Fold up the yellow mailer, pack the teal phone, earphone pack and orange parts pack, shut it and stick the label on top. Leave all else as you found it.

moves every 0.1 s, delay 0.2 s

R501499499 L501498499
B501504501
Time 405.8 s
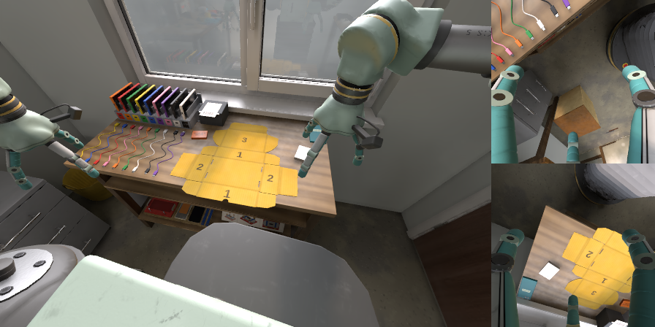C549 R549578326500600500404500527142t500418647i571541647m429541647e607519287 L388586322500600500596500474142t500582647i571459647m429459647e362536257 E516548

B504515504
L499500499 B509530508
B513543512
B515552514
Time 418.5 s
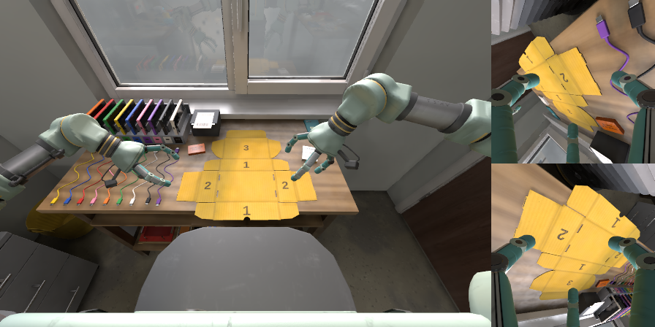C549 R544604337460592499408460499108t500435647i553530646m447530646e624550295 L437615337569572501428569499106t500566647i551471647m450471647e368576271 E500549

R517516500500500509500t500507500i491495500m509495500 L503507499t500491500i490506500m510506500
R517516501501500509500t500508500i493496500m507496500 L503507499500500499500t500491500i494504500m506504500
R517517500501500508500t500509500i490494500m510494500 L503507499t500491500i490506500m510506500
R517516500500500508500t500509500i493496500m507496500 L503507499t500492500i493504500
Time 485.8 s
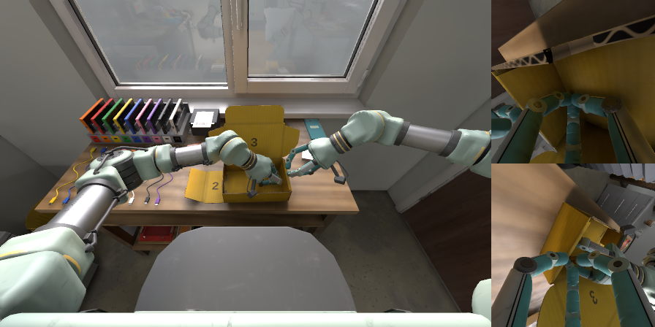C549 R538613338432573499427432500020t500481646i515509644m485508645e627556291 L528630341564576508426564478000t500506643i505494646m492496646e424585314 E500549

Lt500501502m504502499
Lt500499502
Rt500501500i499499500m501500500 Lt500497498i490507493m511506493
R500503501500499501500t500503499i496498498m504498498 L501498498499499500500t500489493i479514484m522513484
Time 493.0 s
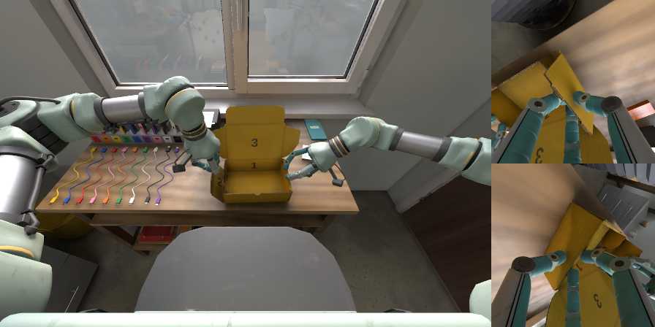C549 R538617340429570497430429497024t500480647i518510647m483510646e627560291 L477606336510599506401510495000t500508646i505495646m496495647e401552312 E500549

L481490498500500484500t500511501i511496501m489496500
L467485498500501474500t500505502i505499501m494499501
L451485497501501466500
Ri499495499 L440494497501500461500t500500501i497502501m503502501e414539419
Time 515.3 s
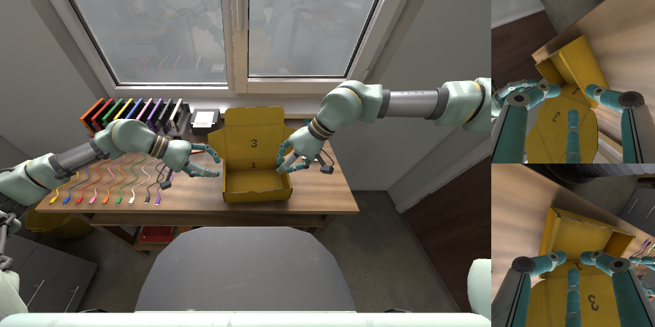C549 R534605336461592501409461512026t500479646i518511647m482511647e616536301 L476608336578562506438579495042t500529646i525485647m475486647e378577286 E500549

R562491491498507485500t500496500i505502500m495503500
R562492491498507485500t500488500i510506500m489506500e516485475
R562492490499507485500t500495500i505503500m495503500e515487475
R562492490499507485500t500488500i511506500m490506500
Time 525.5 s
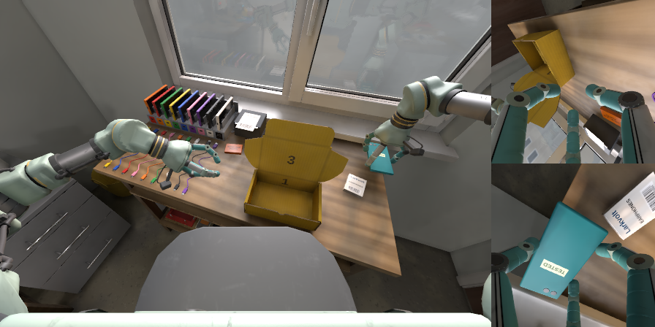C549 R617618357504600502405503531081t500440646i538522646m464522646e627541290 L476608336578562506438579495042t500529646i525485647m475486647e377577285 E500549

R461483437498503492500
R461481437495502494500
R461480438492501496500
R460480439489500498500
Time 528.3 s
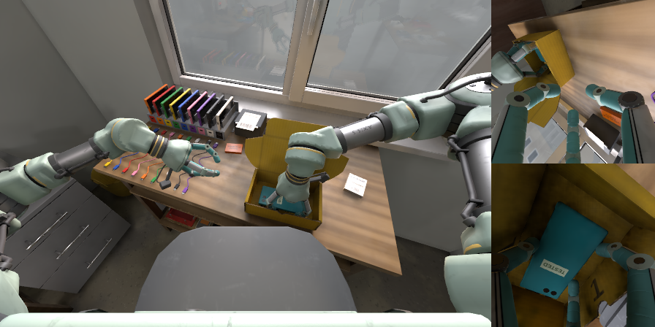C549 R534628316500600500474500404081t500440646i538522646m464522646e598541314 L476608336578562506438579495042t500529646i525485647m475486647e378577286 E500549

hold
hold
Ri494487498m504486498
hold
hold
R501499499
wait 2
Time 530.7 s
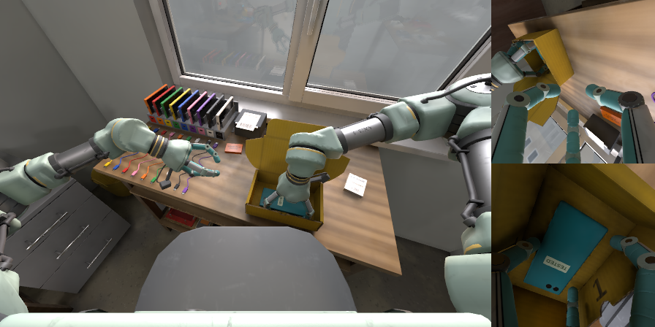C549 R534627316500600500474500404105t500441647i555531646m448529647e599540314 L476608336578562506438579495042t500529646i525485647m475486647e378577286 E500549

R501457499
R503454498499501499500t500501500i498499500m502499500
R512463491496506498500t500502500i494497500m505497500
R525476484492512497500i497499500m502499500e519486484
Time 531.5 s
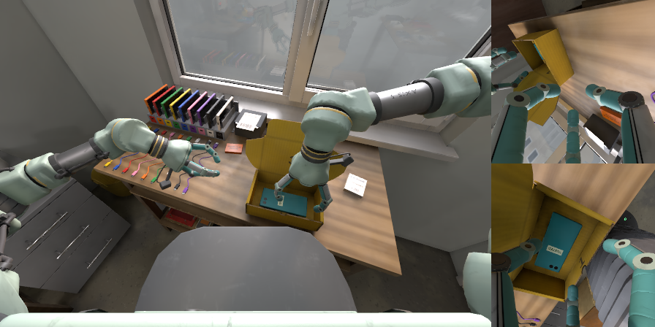C549 R541606312502600493463494407095t500444647i547528646m452528647e607527306 L476608337578562506438579495042t500529646i525485647m475486647e378577286 E500549

R573504495498505501500t500498500i505503500m496502500
R572507503501503502500
R570510513504501503500i505503500
R567513521505500503500
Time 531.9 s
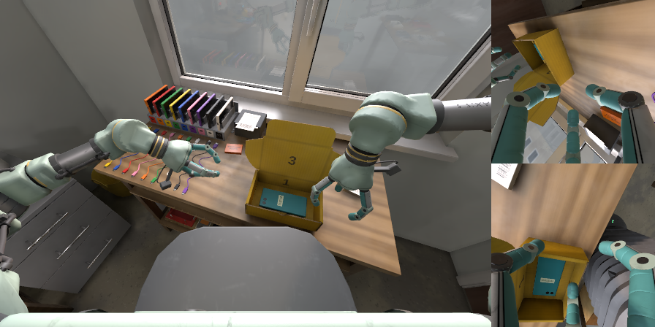C549 R565606307500599486451488414085t500447647i542524647m457524647e627530288 L476608337578562506438579495042t500529646i525485647m475486647e377577286 E500549

R561516531506501501500
R553517541507502500500
R540518553508504498500
R526517558507506497500
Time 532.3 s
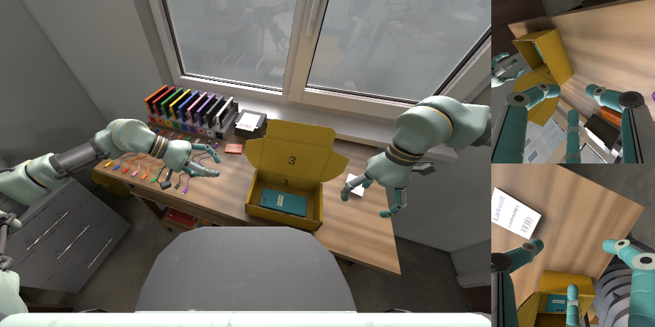C549 R588610314496599490450489414093t500445647i547527647m453527647e639538271 L476608337578562506438579495042t500529646i525485647m475486647e377577286 E500549

R512514552505507496500
R502509540504506496500
R498504522
R498500510
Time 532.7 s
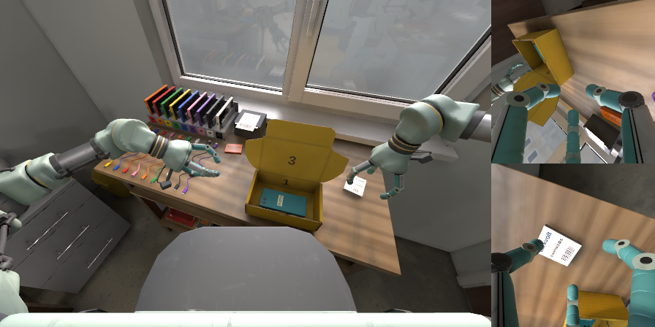C549 R599617332498600498445497417093t500445647i547527647m453527647e636540276 L476608337578562506438579495042t500529646i525485647m475486647e377577286 E500549

hold
hold
hold
hold
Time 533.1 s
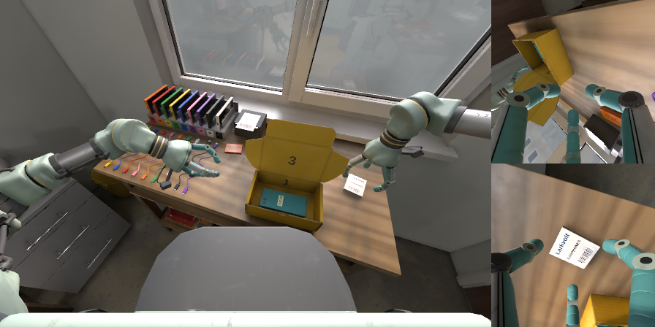C549 R599618338500600500442500418093t500445647i547527647m453527647e634540280 L476608337578562506438579495042t500529646i525485647m475486647e377577286 E500549

hold
R498498499
hold
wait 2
R500513499500499500500
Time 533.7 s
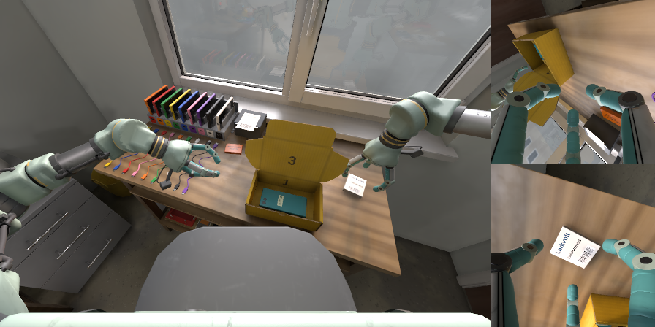C549 R599618339500600500443500418093t500445647i547527647m453527647e634540280 L476608337578562506438579495042t500529646i525485647m475486647e377577286 E500549

R500526500500498500500
R500532500
R500527500
R500518499
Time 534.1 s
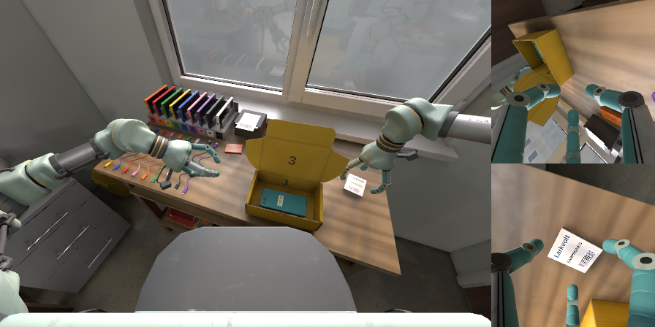C549 R599623339500600500444500417093t500445647i547527647m453527647e634541281 L476608337578562506438579495042t500529646i525485647m475486647e377577286 E500549

R500511498
hold
R499501499
hold
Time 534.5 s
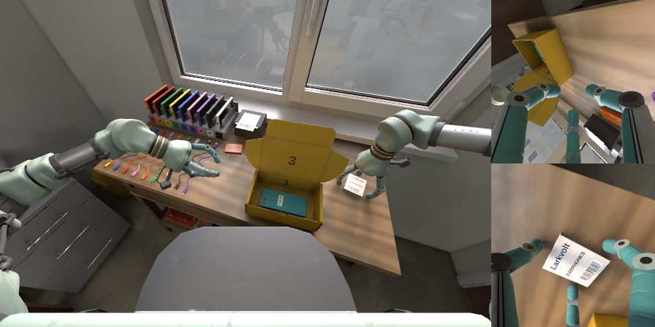C549 R599630339500600500444500417093t500445647i547527647m453527647e633545282 L476608337578562506438579495042t500529646i525485647m475486647e377577286 E500549

Rt500503500i497498500m503499500
R500499499i496497500m504498500
Rt500507499i491495499m509495499
Rt500510499i487493499m513493499
Rt500508499i491495499m509495499
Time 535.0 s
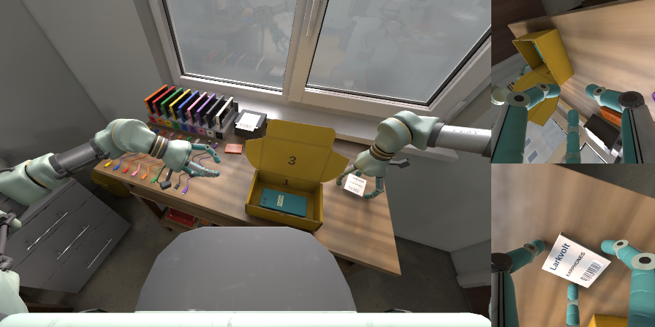C549 R599630339500600500444500417088t500448647i545526646m455526647e633546283 L476608337578562506438579495042t500529646i525485647m475486647e377577286 E500549

Rt500510499i489494499m510494499
Ri494497499m506497499
Rt500508499i490495498m510495498
hold
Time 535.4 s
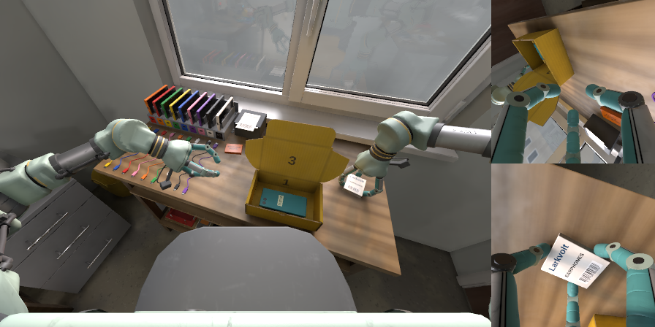C549 R599631339500600500444500417068t500457646i536520646m463521646e633546283 L476608337578562506438579495042t500529646i525485647m475486647e377577286 E500549

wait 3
R500497499
R500494499
R499490499
R499485499
R499479499
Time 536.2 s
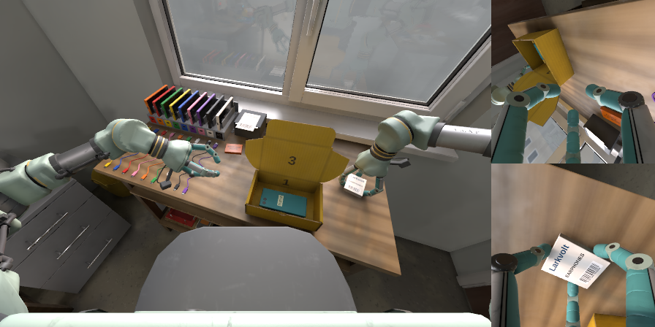C549 R599630339500600500444500417067t500458646i535520646m464521646e633545282 L476608337578562506438579495042t500529646i525485647m475486647e377577286 E500549

R500472499
R500467499
R500474499
hold
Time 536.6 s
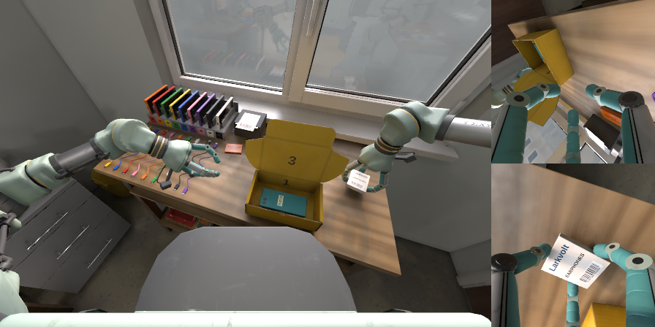C549 R599623339500600500444500417067t500458646i535520646m464521646e634543281 L476608337578562506438579495042t500529646i525485647m475486647e377577286 E500549

hold
hold
hold
hold
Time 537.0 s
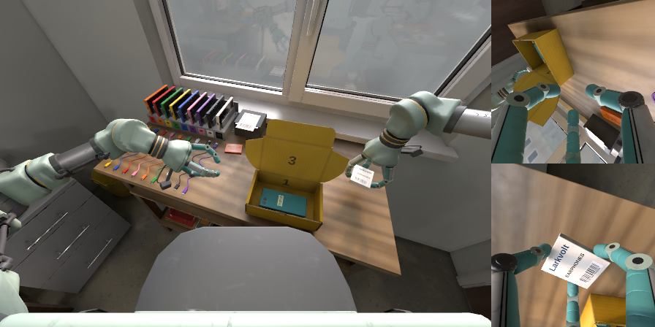C549 R599618339500600500444500417067t500458646i535520646m464521646e634540280 L476608337578562506438579495042t500529646i525485647m475486647e377577286 E500549

R498494485507498504500
R494488471514498508500
R484481454515505511500
R472477448509514511500
R457477450498524508500e507498482
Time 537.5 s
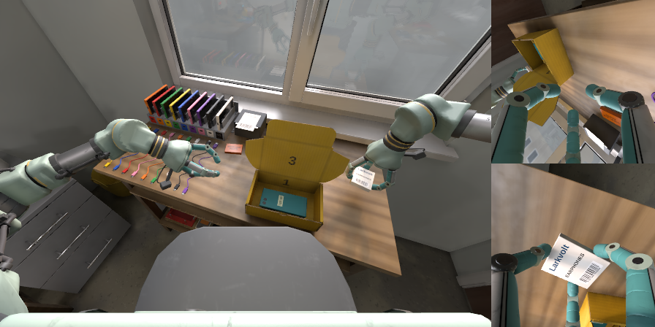C549 R598617335496600506445503416067t500458646i535520646m464521646e638542273 L476609336578562506438579495042t500529646i525485647m475486647e378577285 E500549

R446478458489531505500
R437482469483534501500
R431487478481534498500m510496498
R428493489483531495500
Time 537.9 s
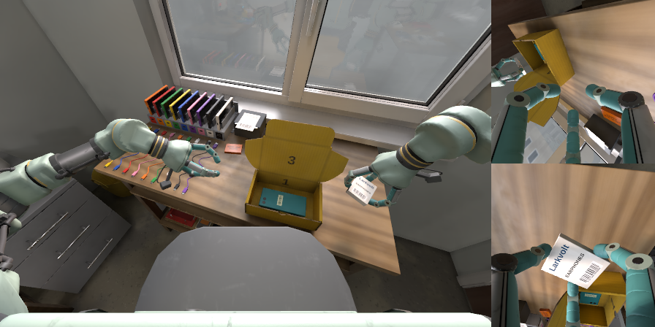C549 R585610319488599512427500431067t500458646i535520646m464521646e642543264 L475608337578562506438579496042t500529646i525485647m475486647e377577286 E500549

R426497499487526494500e443484582
R427502509493520494500e436489577
R428506516498514495500e434494568
R431511523503507497500e434501558
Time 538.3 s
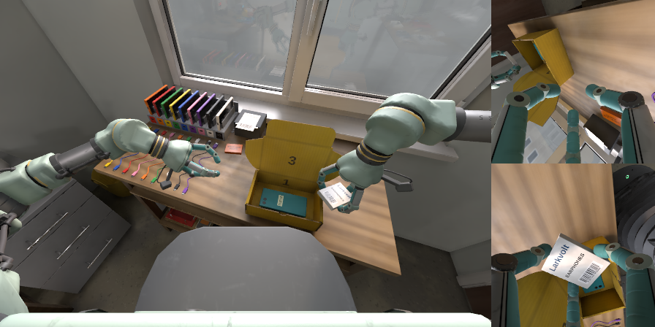C549 R562607314495600496407494464067t500458646i535520646m464521646e628536287 L476608337578562506438579495042t500529646i525485647m475486647e378577286 E500549

R437515526506502498500
R457525519506499499500
R479534510
R495536502i490496498
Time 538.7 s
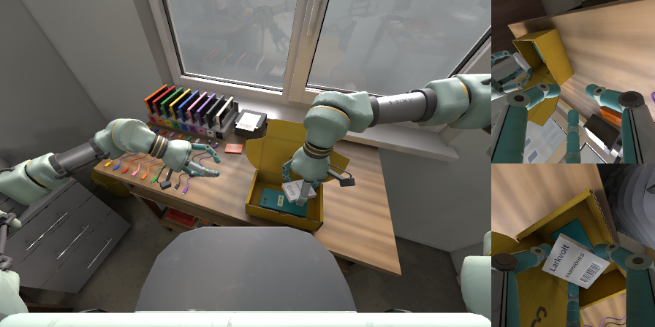C549 R539610320500600497403499475067t500458646i535520646m464521646e606535309 L476608336578562506438579495042t500529646i525485647m475486647e378577286 E500549

R502532499
R502524499
R501517499
R500510499
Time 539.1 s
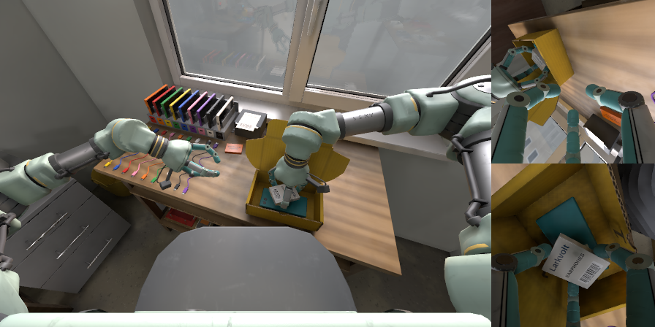C549 R533621323500600500403500474067t500458646i535521646m464521646e599542314 L476608336578562506438579495042t500529646i525485647m475486647e378577286 E500549

R500506499
hold
hold
hold
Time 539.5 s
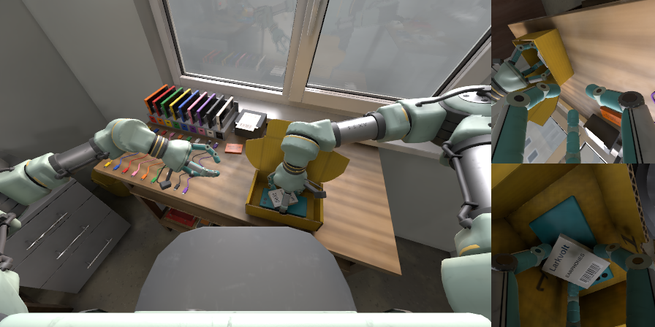C549 R533627323500600500403500474067t500458646i535521646m464521646e599546314 L476608336578562506438579495042t500529646i525485647m475486647e378577286 E500549

R501499499
hold
R502499499
hold
R502499499
hold
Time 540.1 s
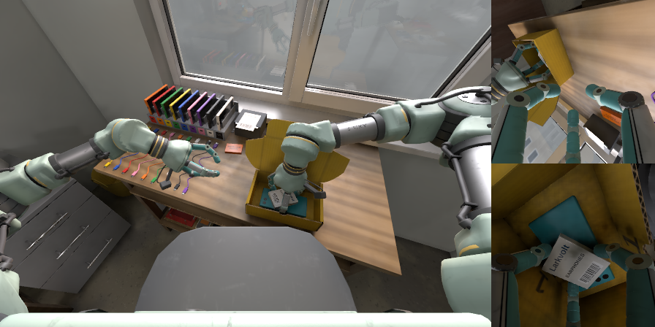C549 R533627323500600500403500474067t500458646i535521646m464521646e599546314 L476608336578562506438579495042t500529646i525485647m475486647e378577286 E500549

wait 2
R500500499t500503499i495498499m505498499 L502499503507507503500t500501500i501499500m499499500
R500501499t500499500i499500500m501500500 L504500507516514507500t500503500i502499500m497498500
Rt500498500i501501500m499501500 L506500512525523511500
R501499499t500497500i502501500m498501500 L507501515531530513500t500504500i503498500m497498500
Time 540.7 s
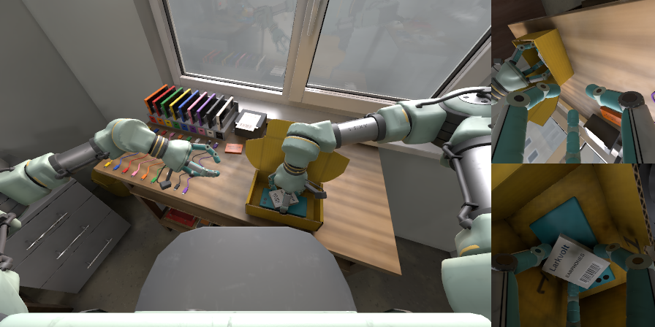C549 R534627323500600500403500474067t500458646i535521646m464521646e600546314 L476608337578562506438578497042t500529646i525485647m475486647e378577286 E500549

R501494499t500496500i503502500m496502500 L507501517533535514500m498499500
R501487499t500496500i505503500m495503500 L507501518534537515500t500503500i503498500m497498500
R500477499i504502501 L507501518533538515500t500502500
R500467499 L508501517531539515500t500503500i503498500m497498500
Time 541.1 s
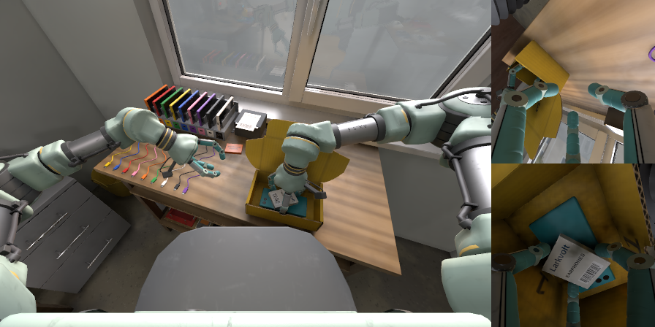C549 R533627323500600500403500474073t500455646i538522646m462522646e600546314 L478609342570571504434563542050t500533647i528484647m472483647e383573294 E500549

R500455499t500499501m499500501e501469495 L508502517529541515500
R501448499 L508502517528542515500t500504500i504498500m497498500
R500459499 L507502518526544514500
L507501517525544514500t500504500i503498500m497498500
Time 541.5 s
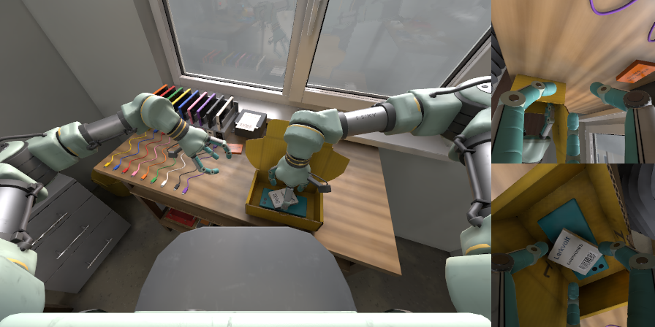C549 R533618323500600500403500474080t500452646i542524647m458524646e600540313 L480611348558581502457528586056t500536647i531482647m469482647e391567302 E500549

L508502518523545514500i502499500m497499500
L508502518521546514500t500504500i503498500m496498500
R501499499 L508502518519547514500
L508501518517548514500t500503500i504498500m497498500
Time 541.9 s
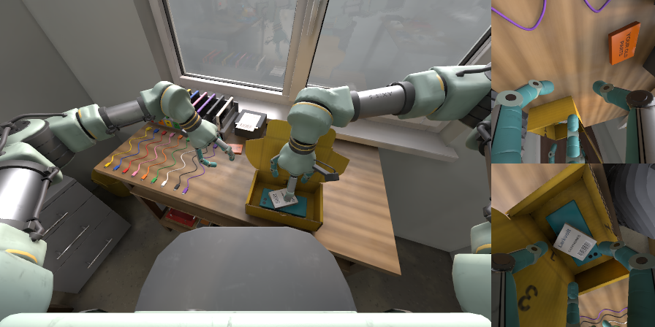C549 R533608323500600500403500474081t500452647i542524647m458524647e601533311 L481612355544590501505496600064t500540647i534480647m466480647e400559310 E500549

L508501518516548514500t500502500
L508502518514549514500t500504500i504498500m496498500
L507502518512549514500t500503500
L507502518509550514500t500504500i503498500m496498500
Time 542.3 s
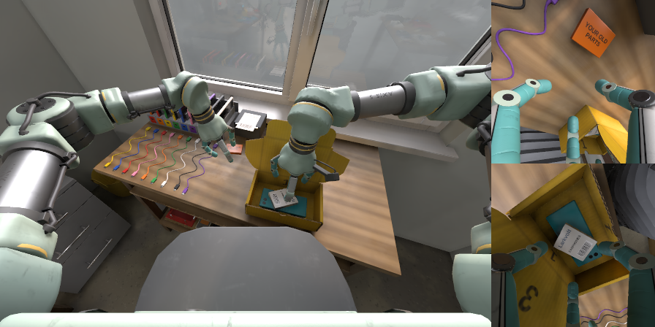C549 R533608323500600500403500474081t500452647i542524647m458524647e601533311 L484614361529596500559483579071t500544647i538478647m463478647e412552317 E500549

L507502518507550514500i503498500
L508502517505549514500t500503500m498499500
L506501514504541511500
L505500510502530508500
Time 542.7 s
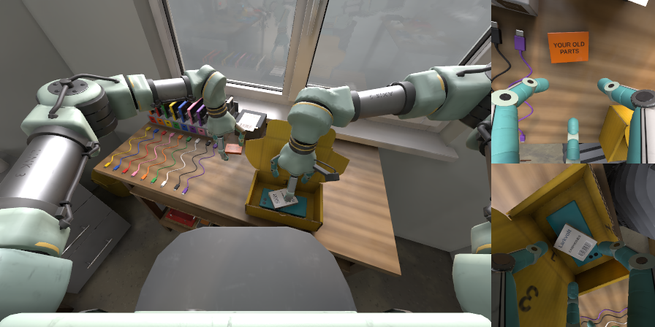C549 R533608323500600500403500474081t500452647i542524647m458524647e601533311 L486615368512599499595489530079t500548647i541476647m459476647e426546321 E500549

L502500505501517505500
hold
hold
hold
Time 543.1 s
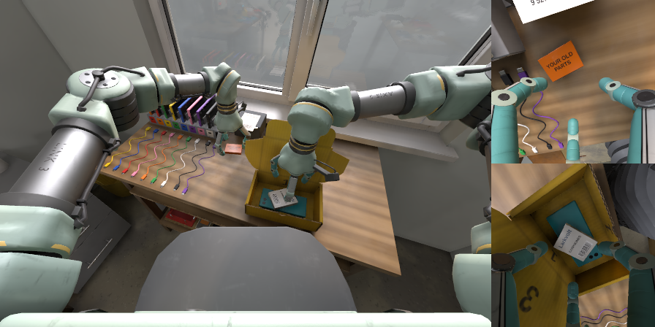C549 R533608323500600500403500474081t500452647i542524647m458524647e600533311 L487616372500600499600500491081t500549647i542476647m458476647e437543323 E500549

hold
hold
hold
R498498499 L498498498
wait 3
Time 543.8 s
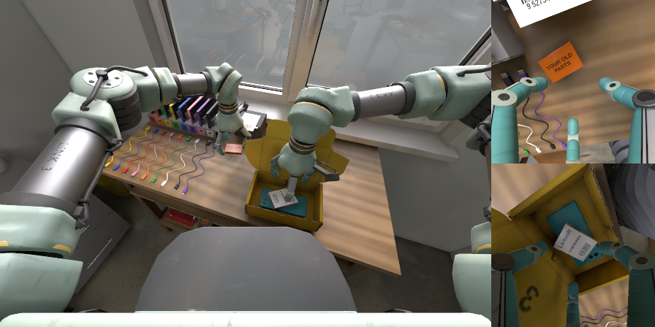C549 R533608323500600500403500474081t500452647i542524647m458524647e601533311 L487616372499600500599501489081t500549647i542476647m458476647e438543323 E500549

L499499499
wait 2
R499499499 L498499499 B500500499
L495499499500499500500 B499500496
L492499499 B498500493
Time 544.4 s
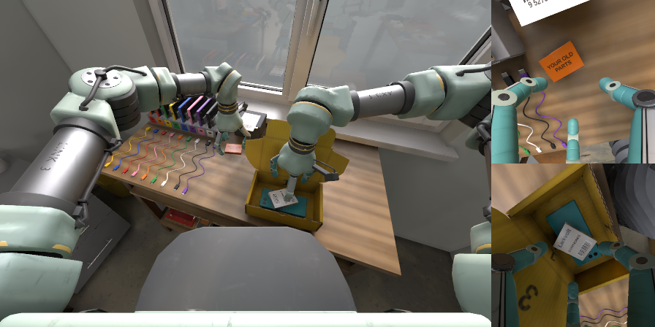C549 R533608323500600500403500474081t500452647i542524647m458524647e600533311 L487616372499600500599500489081t500549647i542476647m458476647e438543323 E500549

L488498499500498500500 B498500491
L486498499500497500500 B498500489
L482498500500496500500 B497500486
L479499500500496500500 B496499483
